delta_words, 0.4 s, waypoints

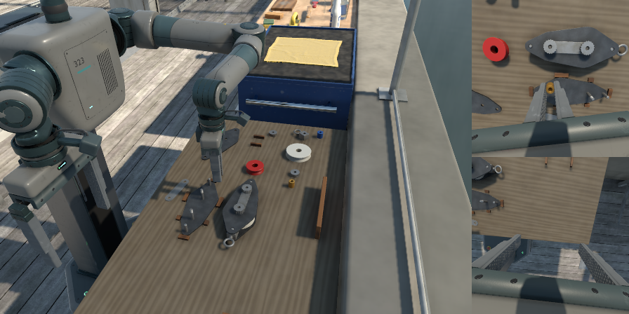R -301 477 433, 0 100 0, -32 0 -95, 128. L -80 657 788, 0 100 0, -10 0 -99, 17. Base. Camera 739, -3 60 80, 100 4 0

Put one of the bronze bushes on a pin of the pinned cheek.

R right 0 tipaway 0 L left 49 down 13 near 17 tipaway 0 close 16 B500500500
